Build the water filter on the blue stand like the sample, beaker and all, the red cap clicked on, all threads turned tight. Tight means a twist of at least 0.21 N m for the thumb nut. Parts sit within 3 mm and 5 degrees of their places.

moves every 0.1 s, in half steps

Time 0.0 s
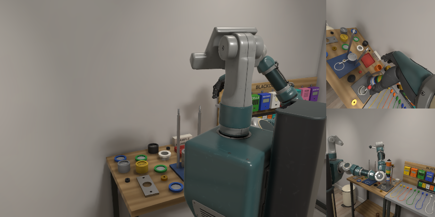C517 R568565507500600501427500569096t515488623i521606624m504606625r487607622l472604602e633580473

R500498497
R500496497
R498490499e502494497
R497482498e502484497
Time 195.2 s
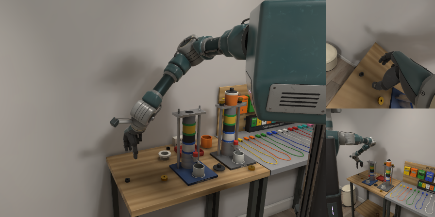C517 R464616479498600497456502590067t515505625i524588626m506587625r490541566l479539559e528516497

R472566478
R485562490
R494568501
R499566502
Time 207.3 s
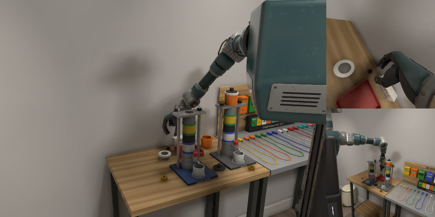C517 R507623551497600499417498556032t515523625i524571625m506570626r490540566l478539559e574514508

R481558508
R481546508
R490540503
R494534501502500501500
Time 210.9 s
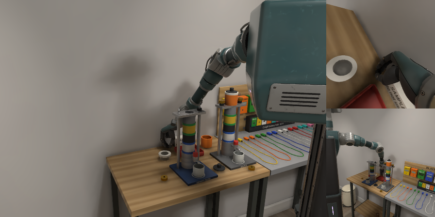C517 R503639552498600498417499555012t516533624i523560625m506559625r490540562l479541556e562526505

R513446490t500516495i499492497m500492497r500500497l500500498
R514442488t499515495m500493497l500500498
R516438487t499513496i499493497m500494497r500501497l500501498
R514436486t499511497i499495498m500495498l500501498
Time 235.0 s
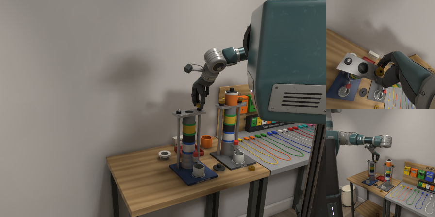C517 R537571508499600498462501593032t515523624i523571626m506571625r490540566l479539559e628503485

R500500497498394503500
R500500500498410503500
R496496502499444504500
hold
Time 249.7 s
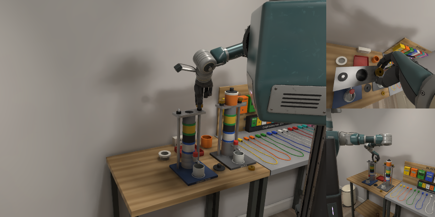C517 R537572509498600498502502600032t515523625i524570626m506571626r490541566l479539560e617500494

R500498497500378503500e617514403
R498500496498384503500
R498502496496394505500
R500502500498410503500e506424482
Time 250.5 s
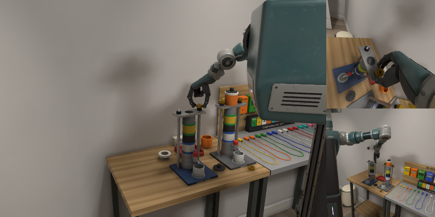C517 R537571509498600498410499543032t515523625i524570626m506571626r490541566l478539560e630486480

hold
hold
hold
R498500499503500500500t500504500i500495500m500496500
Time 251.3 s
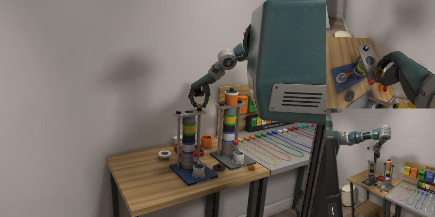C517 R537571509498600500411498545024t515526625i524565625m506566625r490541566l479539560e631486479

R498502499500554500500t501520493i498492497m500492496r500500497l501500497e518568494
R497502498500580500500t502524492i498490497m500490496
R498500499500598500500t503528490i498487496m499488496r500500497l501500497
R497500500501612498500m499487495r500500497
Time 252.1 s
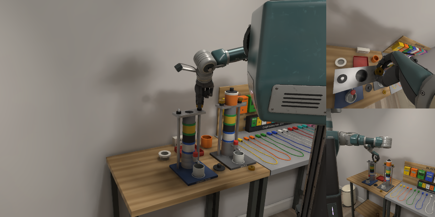C517 R537572509495600500528501596020t515529624i524563625m505565624r490540559l479539554e616508495

R500498500500620497500t503523492i498489497m500490497l500501498
R501500498500620497500t503521493i498490497m500491497
R501500498500620497500t504519494i498492497m501492497r499501498
R500498497498618499500t504517495i498492498m501493497l500501499
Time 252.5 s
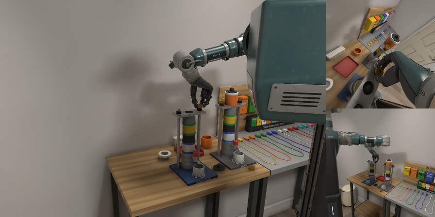C517 R537573509496600501590503544021t514529624i524564625m506565625r490542557l479540552e596507504

R500498497500618500500t504516496i498493498r499501499
R501498496500620500500t504515496r500501499l500501499
R501498496499620502500
R498498496499620502500
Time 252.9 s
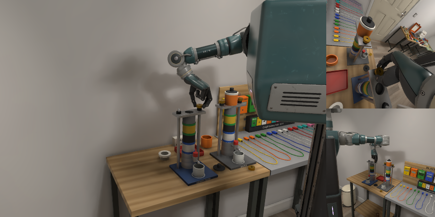C517 R538573509497600502593503464022t515529624i524564625m506566625r490543556l478541551e591506506

R498498496499620502500
R498498496499618502500t503518495i498490497m500491497e537512486
R498498496500618503500t503518494
R498500496500618503500t503519494i498489497m499490497
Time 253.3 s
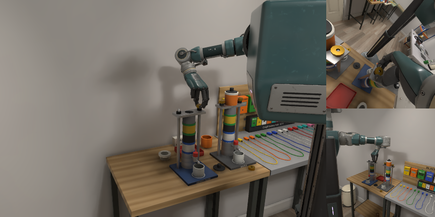C517 R538572509498600502537503407021t516529624i524565625m506566625r490543556l478541551e597507504

R498500496500620503500e570518469
R498498496500618503500t501519494
R497500495500618503500e584524452
R495500496500618500500t499518494m501493497
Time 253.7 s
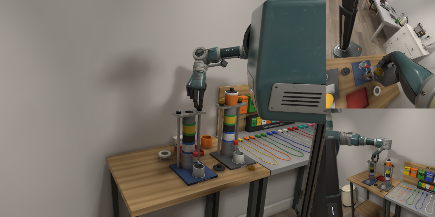C517 R538572509499600502457501410021t517528624i524564625m505564625r490543556l478541551e613511496

R495500496500618500500e581520439
R495500496502608501500t499517495i499492497m500495498
R496500499500596503500m500495498e562502444
R496500499500566503500
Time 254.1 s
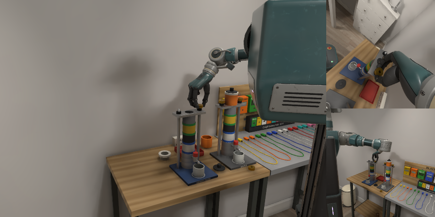C517 R538572510499600501408499461021t515527624i524563625m506564625r490543556l478541551e628512484

R494500498500532500500t501520494i498492498m500494498
Rt502522493i498491497m500492497
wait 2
Rt502516496i499494498m500495498
R496500499502496501500t500505499i500498500m500498500
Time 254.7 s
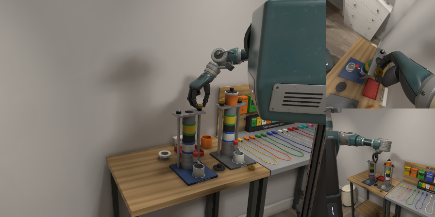C517 R538572509499600501405499468021t515527624i524563625m506564625r490543556l478541551e630512482

Rt500499500i500501500m500501500
R496500499500490500500t500499500i500502500m500502500
R497500498500464497500t500499500i500502500m500502500e477508523
R497500498500432497500t500499500i500503500m500503500
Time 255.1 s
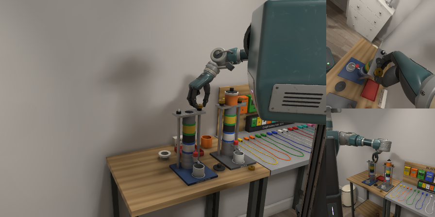C517 R537572509498600501409499459026t515524625i524565625m506566625r490543556l478541551e629512483

R496500499501404498500t499498499i500503500m500503500e434506558
R497500498500388500500t499498499
R498498496498380499500e410484566
R501498496500378497500i500502500m500501500r500500503l500500502
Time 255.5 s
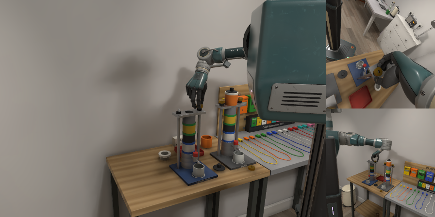C517 R537572509498600502458501409031t515522624i524568625m506569625r490543556l478541551e615511495

R500498497500376497500t500501500m500501500r500499503l500499503
R500498497498376499500r500498507l501498506e411484542
R502498497498378499500m500501500r500499504
R504498498500378497500i499501500r500499503l500500503
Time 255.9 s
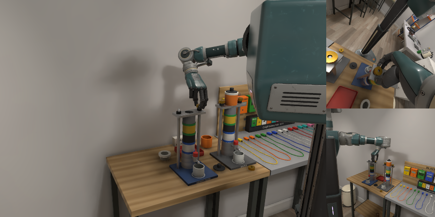C517 R537572509497600502540503408032t515523624i524570625m506570625r490541562l479540556e599508503

R504500498501378496500r500500502l500500502
R501498498500380497500r500500502
R501498498500380500500r500500502l501499502
R502498497500380500500r500500502
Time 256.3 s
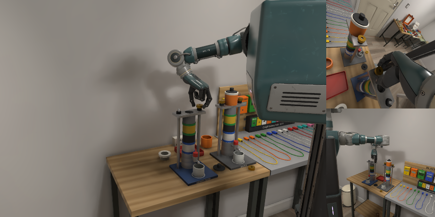C517 R537573509497600501595504469032t515523624i523570625m506570625r490541564l478539558e591506506

R502498497501380498500
R502498497501382498500r500500502e527506491
R501498498501382498500
R501500498498380499500e564508477
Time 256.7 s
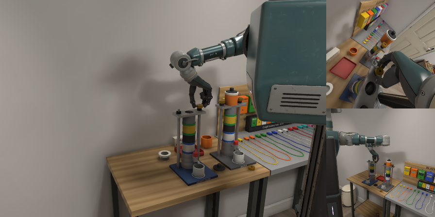C517 R537573509496600501587503550032t515523624i523570625m506570625r490541566l479539559e595506505

R501500498498380499500
R500500497500380500500e598502453
R500498497502380501500
R499498494500380500500e615488425
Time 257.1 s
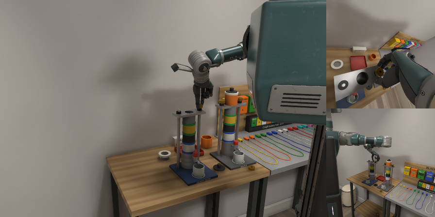C517 R537572509497600499521501598032t515523624i523570625m506570625r490541566l479539559e613506496

R501500496500380500500
R500500497499382502500e597464416
R500500497499388502500
R498500499499394502500e533434458
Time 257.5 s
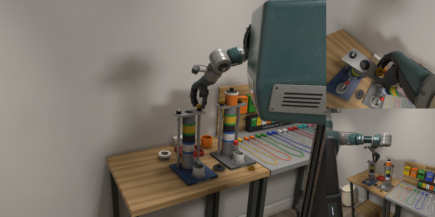C517 R537572508499600499443500582032t515523624i523570625m506570625r490541566l479539559e631499482

R497500500498410503500
R496498502498432503500
R497498500498446503500
R498500499499456502500
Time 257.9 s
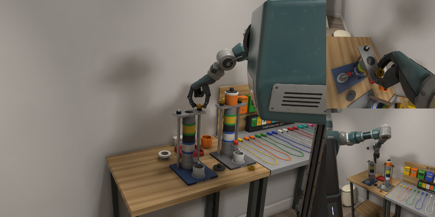C517 R537572508499600499409500542032t515523624i523570625m506570625r490541566l479539559e629483481

R497500500500476503500
hold
hold
R501500496500500500500
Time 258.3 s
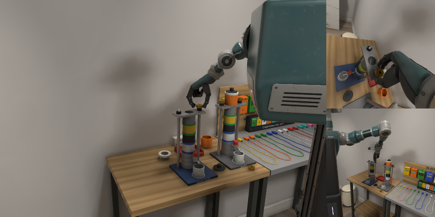C517 R536572509498600499405498532032t515523624i523570625m506570625r490541566l479539559e626478482

hold
hold
R498500499m500499500
R498498499t500504500i500496500m500496500
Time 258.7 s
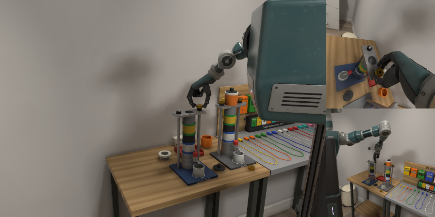C517 R537572509498600499405498532032t515523624i523570625m506570625r490541566l479539559e626478482

R498498499
R500500497503500500500m500496500
Rt500498500i500496500m500496500
R498500496500502500500m500496500e502512501
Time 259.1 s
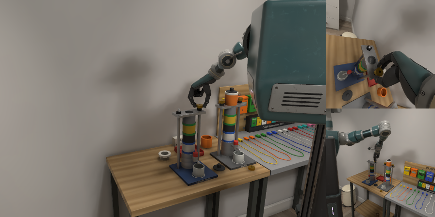C517 R537571509498600500405498532026t515524624i523565625m506565625r490541566l479539559e626478481

R498502496498520499500i500496500m500501500e519532495
R500502497500538500500i500496500m500501500
R500500497502550501500t500502500i500501500m500499500
R500500497500564500500t501514497i499495498m500492497r500500498l500500499e522580495
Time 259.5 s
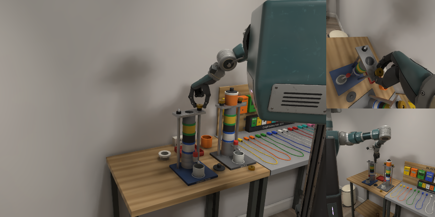C517 R537572509498600500417498556026t515524624i524564625m506566626r490541566l479539559e631487480

R498502499501584498500t502525493i498490496m499486495r500500497l500500497
R498500499501600498500t503529490i498485495m499484493l501500497e484576530
R500500500501610498500r500500497
R500500500500618500500t504527490i498485495m500484493r500500497l501501497
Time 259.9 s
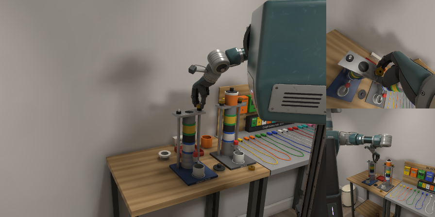C517 R537572509497600499472500596021t514528624i524563625m506564625r490540563l479539556e628502485

R500500500501622498500e397534582
R500500500501622498500r500500497
R501498498500620497500r500500497l500500498
R500500497500620497500
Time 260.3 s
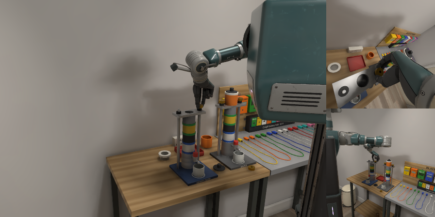C517 R537573510496600500552502585021t514527624i524562625m507564625r490540559l479540553e608506499

R500500497500622497500t504528490r500501497l500501498
R501498496500622500500
R501498496500622500500
R501498496499622502500r499501499l500501499
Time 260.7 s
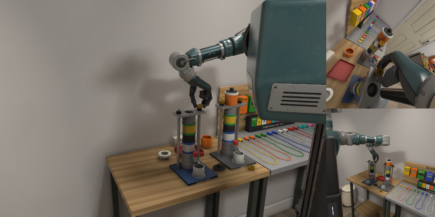C517 R538573510497600502598503518021t514528624i524563625m507564625r491541557l479541552e593505505

R501498496499622502500e483502502
R499498494499616502500
R499498494499604502500r500501499
R498498496499588502500
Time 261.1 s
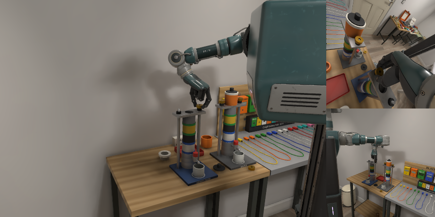C517 R538573510498600502584503445021t515528624i524563625m507564625r490542556l478542551e591506506

R498498496499570502500
R498498496500562503500
R498498496500564503500
R498498496500570503500
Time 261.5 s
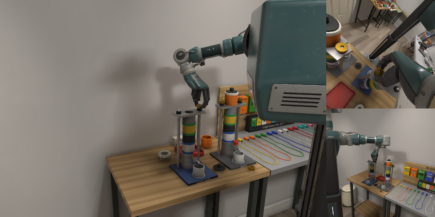C517 R538573509499600502551502414021t515528624i524563625m507564625r490543556l478542551e596506505

R498498496499574502500e539522483
R497498495499572502500
R495498496500562503500
R495498496502548501500
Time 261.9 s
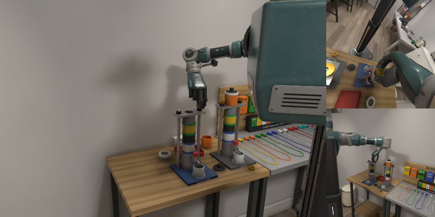C517 R538573509499600502507502400021t515528624i524563625m507564625r490543556l478542551e604509501

R495498496502526501500
hold
R497498498
hold
R497498498500502500500
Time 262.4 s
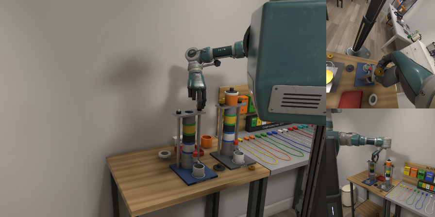C517 R538573509499600502499502400021t514528624i524563625m507564625r490543556l478542551e606509500

R495498496500514500500t505528490m498485494e505506497
R495498496500532500500
R495498496500548503500
R497498498502560501500e544514473
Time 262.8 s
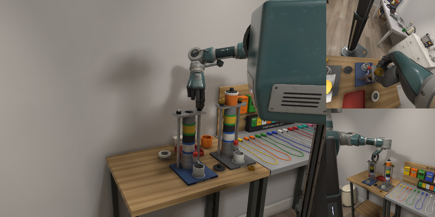C517 R538573509499600501480501402020t515527624i524563625m505563625r490543556l478542551e610511498

R495498496502566501500
R495498496502566501500
R497498498502560501500t507529489m500487494e543512468
R497498498502552501500
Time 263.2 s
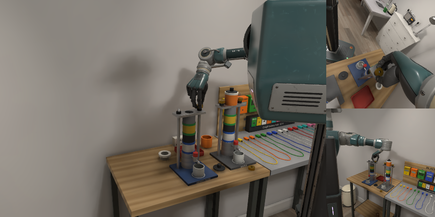C517 R538572509499600501440500420020t511527624i524562625m505563625r490543556l478542551e619513492

R494498498502534501500
R494498498502516501500t511530489
hold
hold
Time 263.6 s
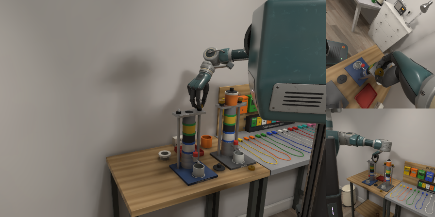C517 R538572509499600501429500430019t514527624i524560624m506563625r490543556l478542551e623514489

R494498501500508500500
R494498501500516500500
R494498501502520501500
R493498502502520501500
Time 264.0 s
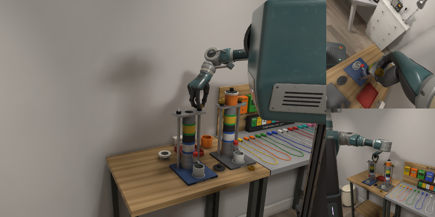C517 R538572509499600500423499436019t515528624i524560624m506564625r490543556l478542551e624514488

hold
R493498502503506500500
hold
hold
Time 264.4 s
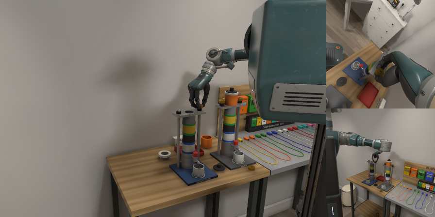C517 R538572509499600501420500440019t515528624i524559624m506564625r490543556l478542551e625513487

R493498502502510501500e504508495
R493498502502516501500
R493498502502520501500
R493498502502520501500i497490496m500485493
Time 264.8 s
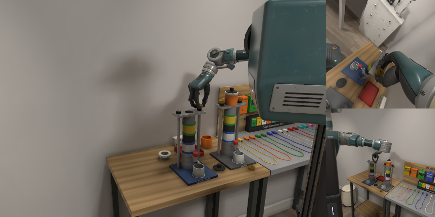C517 R538572509499600500415499447019t514528624i524559624m506564625r490543556l478542551e627514485

R493498502503514500500
hold
hold
Rt506523492i499493497m499488495
Rt502508498i500498499m499496499
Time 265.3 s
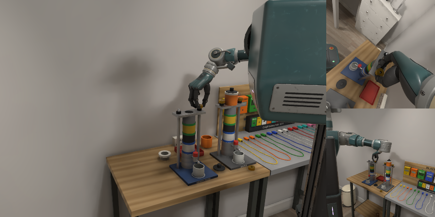C517 R538572509499600501413499451019t513527624i523559624m507564625r490543556l478542551e628514484

Rt500499500i500501500m500501500
Rt500499500i499501500m500501500
Rt500499500i499502500m500502500
Rt500499500i500502500m500503500
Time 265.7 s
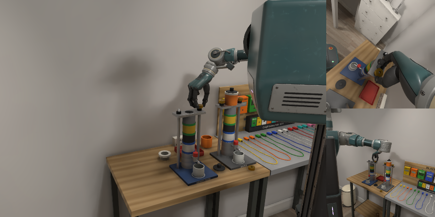C517 R537572509499600501412499452025t514524624i523562624m507565625r490543556l478542551e628514484

Rt500497500i500506500m500506500r500499501l500499501
Rt500491500i500514501m500510500r500497503l501497503
R500500497500500500500t501491500i500514501m499509500r500498506l500499504
Rt501495500i500509501l500499503
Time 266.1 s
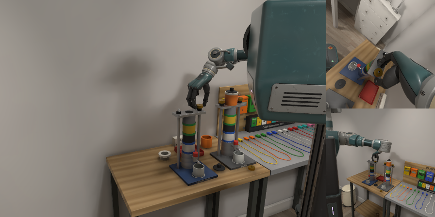C517 R537572509499600501412499452043t514517624i524575625m507575625r490540559l479539553e628514484

Rr500500503l500501504
Rr500500502
Rt500501500r500500502l500500503
Rr500500502
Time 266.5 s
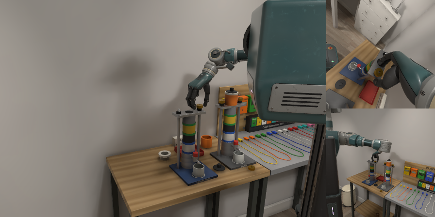C517 R537572509499600501412499452046t515516624i524578626m506577625r490540564l478540558e628514484

Rr500500502
Rr500500502l501500501
R498496499r500500502
R497480498
R498464496l500499501
R499460492500496500500e500500500
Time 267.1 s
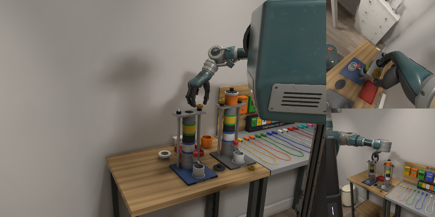C517 R537569509499600501412499452046t515516624i524578626m506577625r490540566l479539559e628513484

R503468490500492500500e501504498
R516484482500482500500e504506495
R533498475500470500500e506504492
R547508466500458500500e509504489
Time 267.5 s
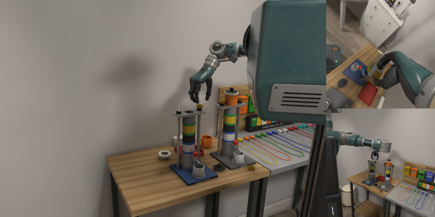C517 R541565506499600501419500442046t515516624i524578626m506577625r490540566l479539560e629514483

R555514459500450500500e514500486
R561518454500444500500e516502482
R567520451498440499500e516500482
R567520454498438499500e515496484
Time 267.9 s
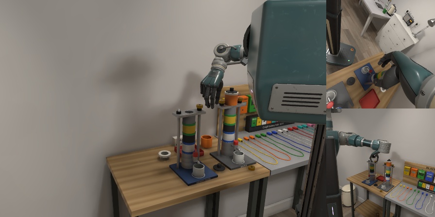C517 R553568498498600502446500416046t515516624i524578626m506577625r490540566l479539560e633514479

R566522455500438497500e513492487
R561524459501438498500e507496491
R557528463500438500500e505494494
R552530470498438499500e499476504
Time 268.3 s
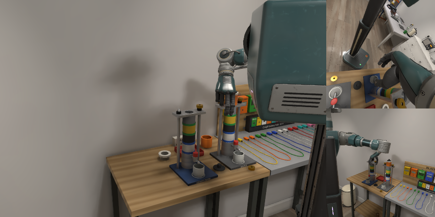C517 R566574490498600502486502401046t515516624i524578626m506577625r490540566l479539560e635513476

R548530474498438499500e496456512
R540532478500438497500e488466519
R536534483500438500500
R533536488500438500500
